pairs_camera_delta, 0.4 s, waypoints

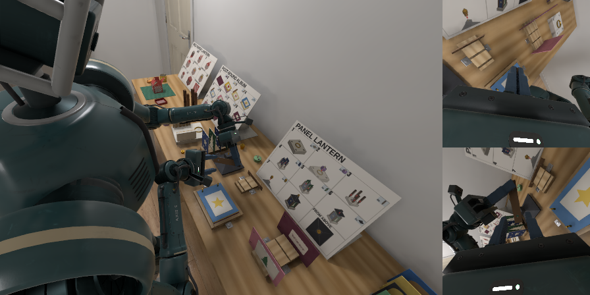R -30 57 735, 57 -7 82, -7 99 13, 38. L 62 55 772, 30 95 5, -33 15 -93, 2. Base. Camera 714, 7 -75 -66

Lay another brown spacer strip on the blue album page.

R: position x=-1 y=-2 z=+1 rotation rx=+0.0 ry=+0.1 rz=+0.2 | L: position x=-9 y=-4 z=-3 rotation rx=-3.0 ry=-4.4 rz=-1.9 grip=-2 | base forward=+0 left=+0 turn_left=+0.0
